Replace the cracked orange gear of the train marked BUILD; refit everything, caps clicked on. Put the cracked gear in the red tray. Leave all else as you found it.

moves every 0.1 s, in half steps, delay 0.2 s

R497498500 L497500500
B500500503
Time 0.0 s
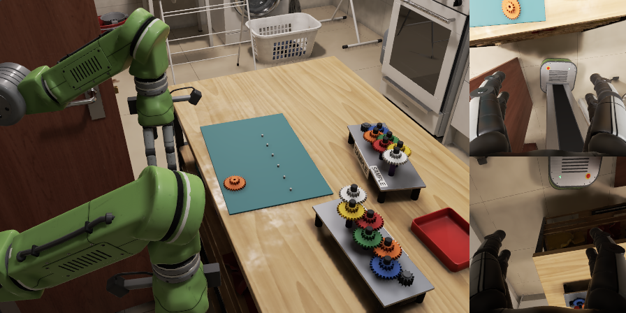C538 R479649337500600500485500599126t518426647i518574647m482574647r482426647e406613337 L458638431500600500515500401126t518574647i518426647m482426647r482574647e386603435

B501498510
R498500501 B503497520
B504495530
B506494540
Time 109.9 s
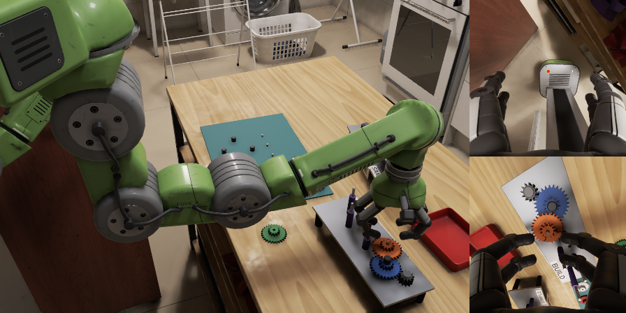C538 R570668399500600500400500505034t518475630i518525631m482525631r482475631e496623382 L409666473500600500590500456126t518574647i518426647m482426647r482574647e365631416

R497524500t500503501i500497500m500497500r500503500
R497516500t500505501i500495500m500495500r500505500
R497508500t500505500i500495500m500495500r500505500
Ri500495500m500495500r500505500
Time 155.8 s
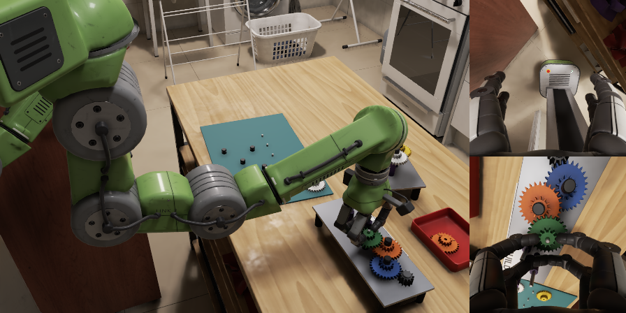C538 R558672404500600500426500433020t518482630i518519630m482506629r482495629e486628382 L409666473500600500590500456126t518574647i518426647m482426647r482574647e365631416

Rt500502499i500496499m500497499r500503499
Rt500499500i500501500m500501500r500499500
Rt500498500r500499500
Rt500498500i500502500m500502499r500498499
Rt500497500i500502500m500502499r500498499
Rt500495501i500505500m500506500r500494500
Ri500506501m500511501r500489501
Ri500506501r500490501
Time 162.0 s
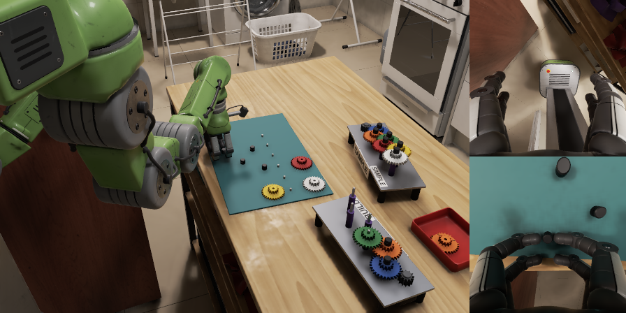C538 R481691499500600500532500405014t518485631i518515631m482515631r482485631e465630423 L409666473500600500590500456126t518574647i518426647m482426647r482574647e365631416

Rt500498500i500500499m500495500r500505500
Rm500495500r500505500
Rm500495500r500505500
Rt500501499i500498499m500499499r500501499
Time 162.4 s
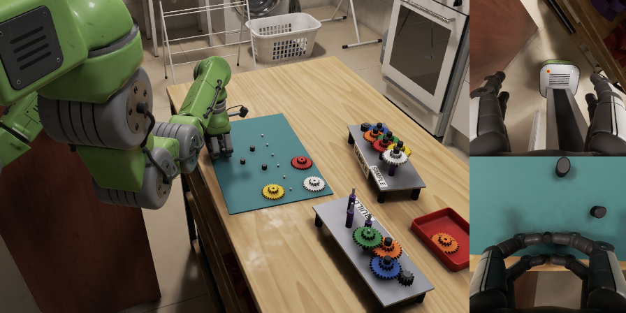C538 R481691499500600500532500405012t518486631i518513631m482509631r482490631e465630423 L409666473500600500590500456126t518574647i518426647m482426647r482574647e365631416

Rt500505498i500495498m500497497r500503497
Rt500506498i500492497m500495496r500506496
hold
Rm500495498
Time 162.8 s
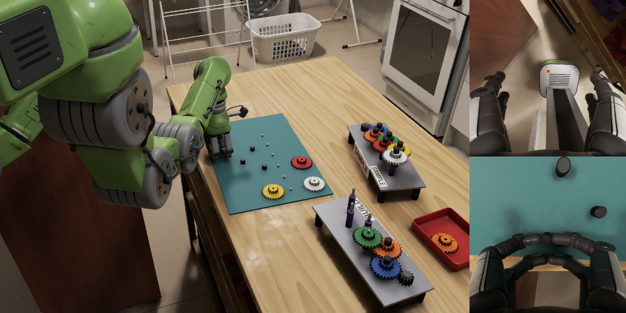C538 R481691499500600500532500405010t518486630i518513630m482507630r482493630e465630423 L409666473500600500590500456126t518574647i518426647m482426647r482574647e365631416

hold
R499496498t500503499i500495499m500497499r500502499
R499480498t500502499i500497499m500498499r500501499
R501462494
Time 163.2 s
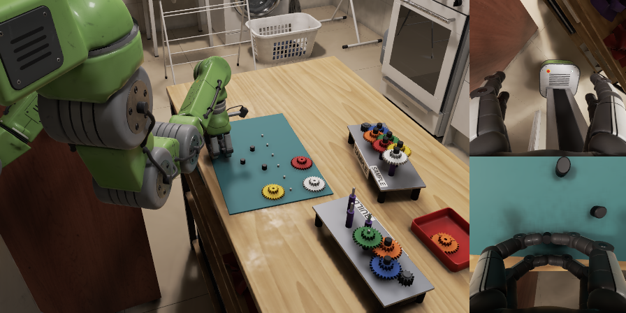C538 R481691499500600500532500405009t518487631i518512630m482506630r482494630e465630423 L409666473500600500590500456126t518574647i518426647m482426647r482574647e365631416

R510450484500502500500i500496498
R522450470500508500500r500502499
R542456446500516500500
R557464427500524500500t500503498i500495497m500497498r500503498
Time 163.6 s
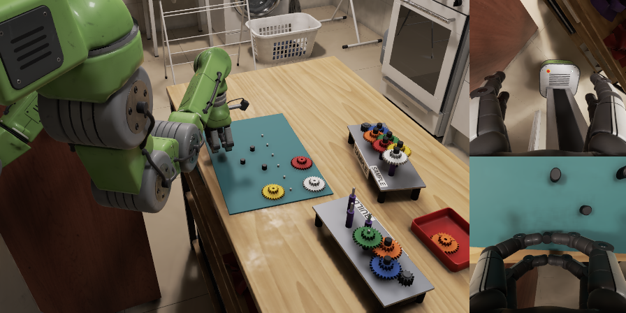C538 R483682496500600501530500405010t518486631i518512631m482506630r482493630e465628421 L409666473500600500590500456126t518574647i518426647m482426647r482574647e365631416

R565470415498528501500t500504498i500494497m500496498r500504498
R568470412497528500500r500505498
R568472412497528500500t500505498i500493497m500495498e516490449 Le501502502
R568474412497528500500
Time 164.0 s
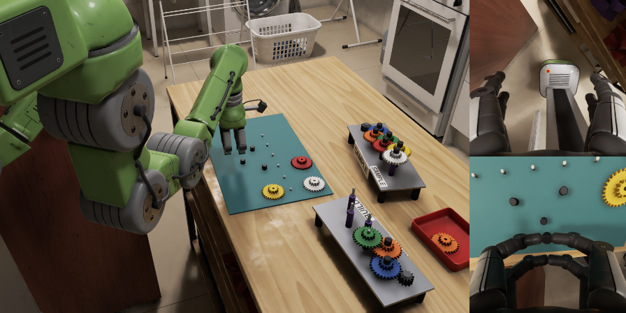C538 R496675480500600501512501401009t518487631i518512630m482506629r482494629e468629409 L409666473500600500590500456126t518574647i518426647m482426647r482574647e365631416

R568474412497528500500t500504498
R568474412497528500500i500493496r500505497
R569470414497528500500
R568472412498528501500
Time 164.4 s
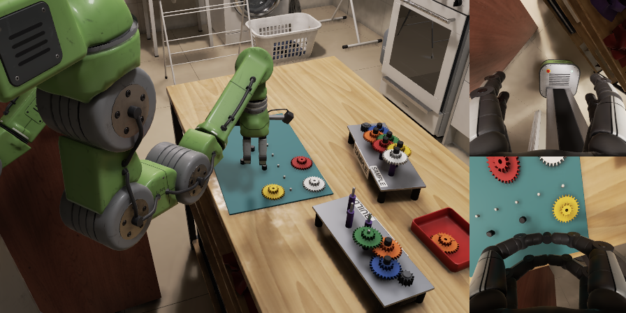C538 R510670462500600501492501400009t518487631i518512631m482506630r482494630e470627399 L409666473500600500590500456126t518574647i518426647m482426647r482574647e365631416

R568474412498530501500
R568476412497530500500
R568474412497528500500
R568474412499528498500
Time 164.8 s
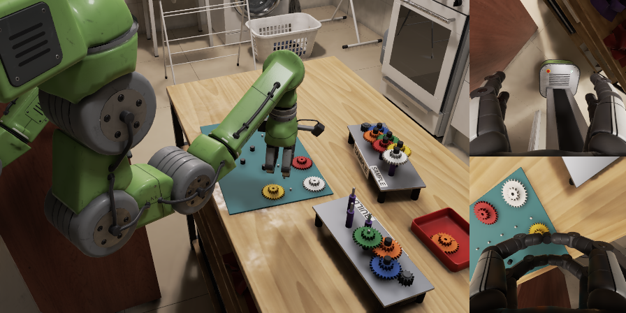C538 R524664445500600501472501404009t518487631i518512630m482506630r482494630e473624392 L409666473500600500590500456126t518574647i518426647m482426647r482574647e365631416

R567472411499528498500
R565474412497528500500
R568478412497528500500
R567488414499528498500
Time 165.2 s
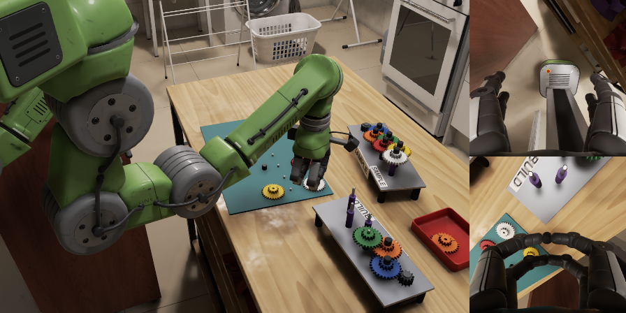C538 R539659427500600501453501412009t518487631i518512630m482506630r482494630e477620387 L409666473500600500590500456126t518574647i518426647m482426647r482574647e365631416

R564506416499526498500
R557522424499524498500
R545526441499520498500
R530522458499514498500
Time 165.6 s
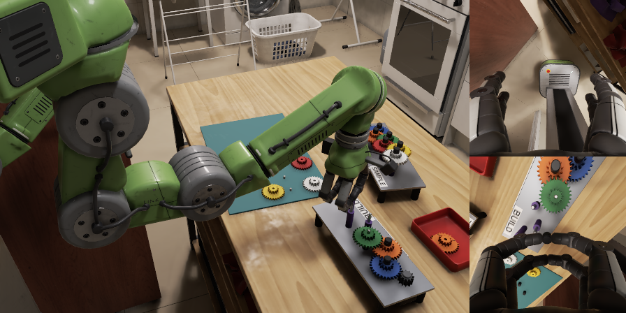C538 R552660410500600501437500422009t518487631i518512630m482506630r482494630e484620384 L409666473500600500590500456126t518574647i518426647m482426647r482574647e365631416

R514510479
Ri500494497m500497498r500504498
Rt500502499i500496498m500498499r500502499
Rm500499499
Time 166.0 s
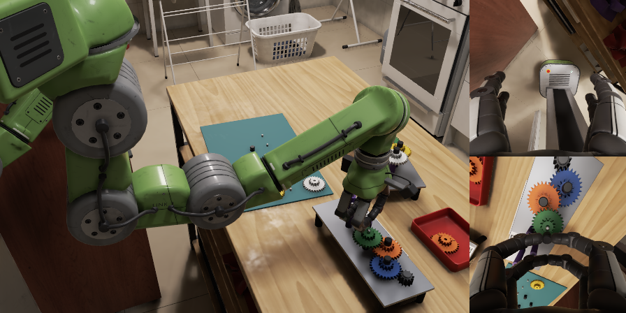C538 R557663404500600500433500426009t518487631i518512630m482506630r482494630e486622382 L409666473500600500590500456126t518574647i518426647m482426647r482574647e365631416

hold
Rr500502499
R497500500
hold
hold
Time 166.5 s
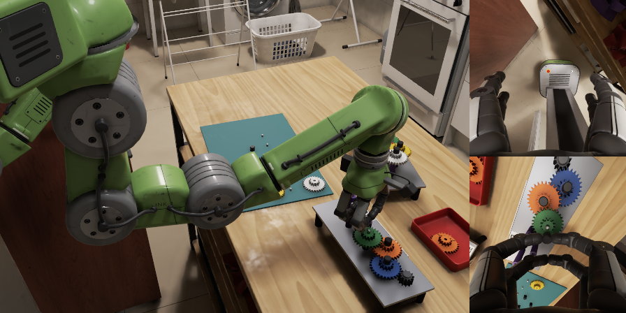C538 R557663404500600500433500426009t518486631i518512630m482507630r482494630e486622382 L409666473500600500590500456126t518574647i518426647m482426647r482574647e365631416

R496498498
hold
R497498500
R499500498
R500504497
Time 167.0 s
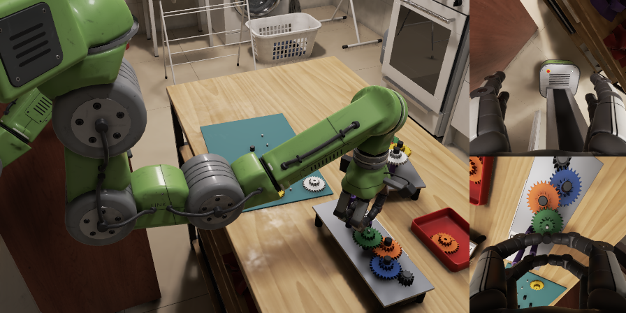C538 R556663404500600500433500426009t518486631i518512630m482507630r482494630e486622382 L409666473500600500590500456126t518574647i518426647m482426647r482574647e365631416

R502506493
R502506493
R502506493
R501506494
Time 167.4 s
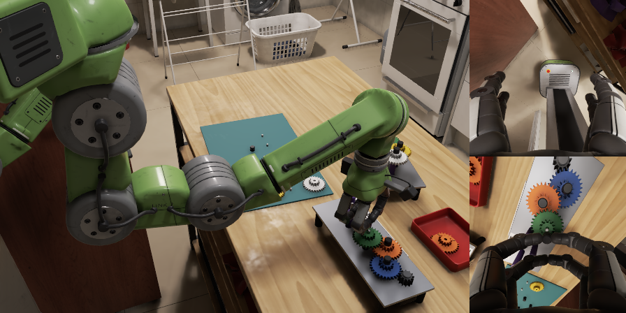C538 R557664404500600500433500426009t518486631i518512630m482507630r482494630e486623382 L409666473500600500590500456126t518574647i518426647m482426647r482574647e365631416

R500508497
R500508497
R499508498
R497510500
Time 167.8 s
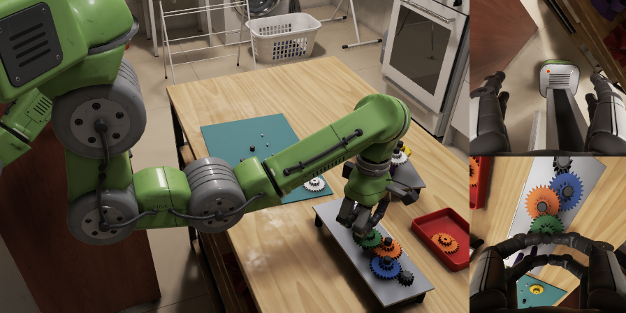C538 R558666403500600500433500426009t518486631i518512630m482507630r482494630e486624382 L409666473500600500590500456126t518574647i518426647m482426647r482574647e365631416

R497508500
hold
hold
R496506498t500503498m500497498r500503498
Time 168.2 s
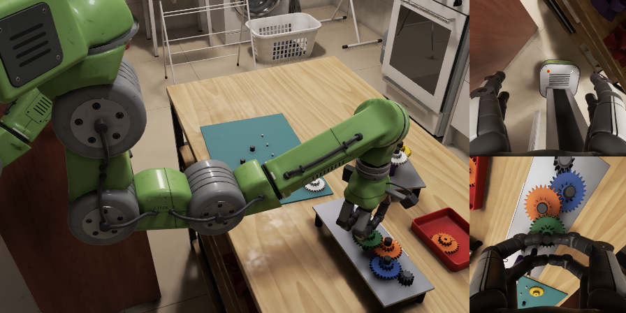C538 R558668403500600500433500426009t518486631i518512630m482507630r482494630e486625382 L409666473500600500590500456126t518574647i518426647m482426647r482574647e365631416

R497512500t500504497i500493496m500495497r500505497
R497514500t500505498m500494497r500506497
R497516500t500506498i500491496m500493496r500507496
Ri500490496m500491495r500508495
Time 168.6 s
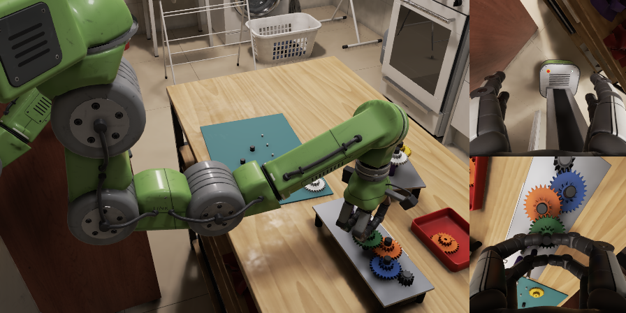C538 R558669403501600500433500426009t518487629i518512629m482506629r482494629e486626382 L409666473500600500590500456126t518574647i518426647m482426647r482574647e365631416

Rt500507497i500488495m500490494r500509494
R496504498t500508497i500487495m500489493r500511493
R496496498t500509496i500486494m500488492r500512492
R497492500
R497490500
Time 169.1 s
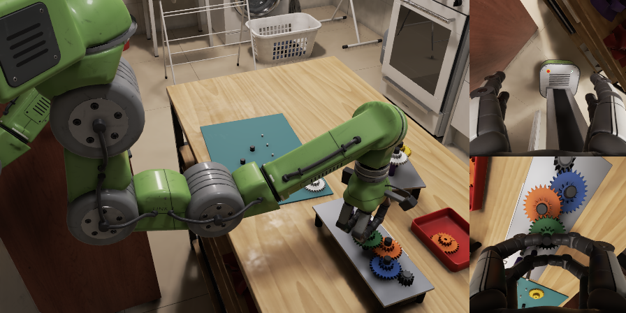C538 R558669403501600500433500426008t518487629i518512629m482506629r482494629e486626382 L409666473500600500590500456126t518574647i518426647m482426647r482574647e365631416

Ri500485492
hold
hold
R497494500t500507496i500489493m500491494r500509494
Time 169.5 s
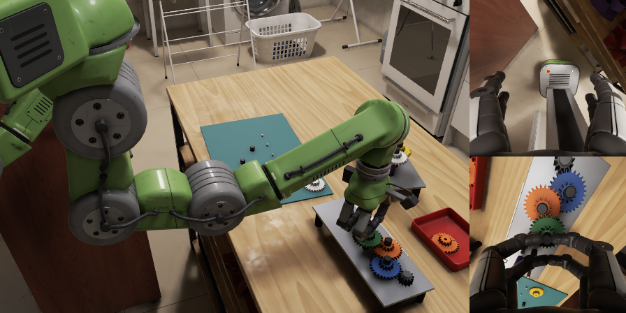C538 R558668403500600500433500426008t518487630i518511631m482506629r482494629e486625382 L409666473500600500590500456126t518574647i518426647m482426647r482574647e365631416

Rt500502499i500496498m500497498r500503498
Rt500499500i500501500m500501500r500499500
hold
Rt500498499i500502500m500502500r500498500
Rt500498499i500502499m500502500r500498500
Rt500494500i500505499m500507500r500493500
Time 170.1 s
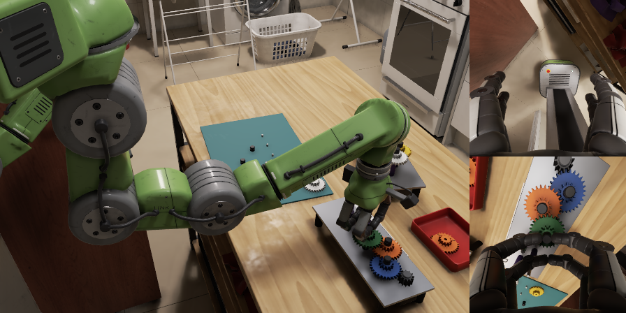C538 R558668403500600500433500426012t518485631i518513631m482507630r482493630e486625382 L409666473500600500590500456126t518574647i518426647m482426647r482574647e365631416

Rt500495500i500506500m500510501r500490501
Rt500498500i500504500m500509501
Rr500494501
hold
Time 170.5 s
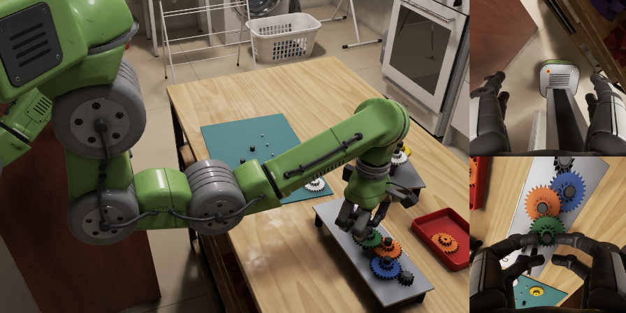C538 R558668403500600500433500426022t518480631i518519631m482516630r482484630e486625382 L409666473500600500590500456126t518574647i518426647m482426647r482574647e365631416

hold
R496496498m500501500
R496478498
R497458502m500501500r500499500
R492448522500498500500
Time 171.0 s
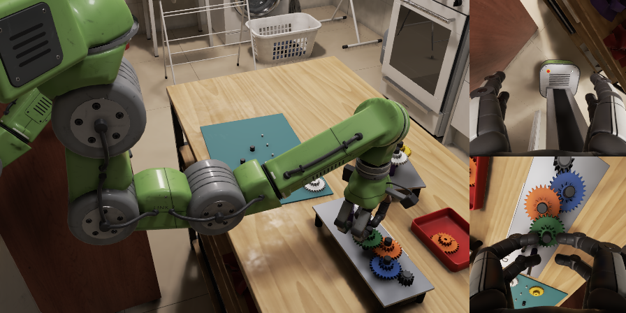C538 R558667403500600500433500426022t518481630i518519630m482518631r482482631e486624382 L409666473500600500590500456126t518574647i518426647m482426647r482574647e365631416

R485452545500494500500t500498500i500502500m500502500r500498500
R477466574500490500500
R471480595500486500500t500497500i500503500m500502500r500498500
R468492607501484502500m500502500r500498500
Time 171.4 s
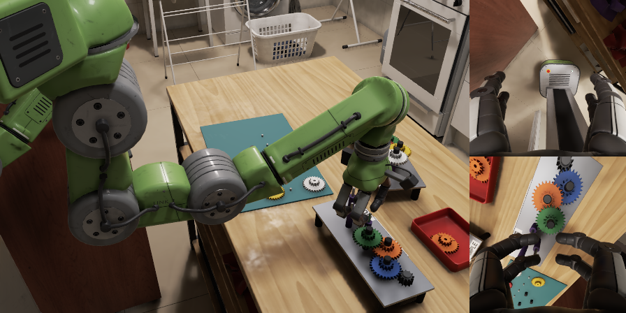C538 R556658409501600500435500424023t518480630i518520630m482520631r482480631e487618385 L409666473500600500590500456126t518574647i518426647m482426647r482574647e365631416

R466500609501486502500t500498500i500502500m500502500r500498500
R468508607500486500500t500498500i500502500m500503500r500497500
R467516606502486499500i500502500
R470526603502486499500t500498500i500502500m500502500r500498500
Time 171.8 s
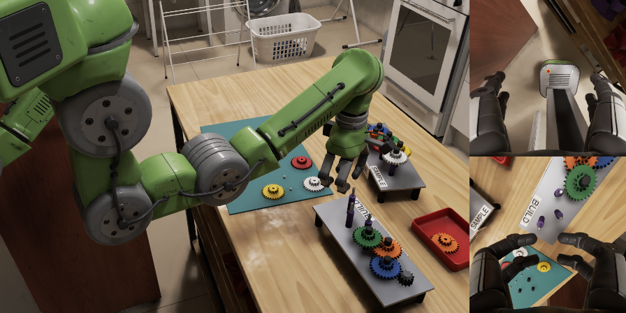C538 R550657432500600499443499418028t518478630i518522631m482522631r482478631e488618395 L409666473500600500590500456126t518574647i518426647m482426647r482574647e365631416

R469536602503486500500t500498500i500502500m500502500r500498500
R472544599503486500500
R471548598502486499500
R471548598503486498500
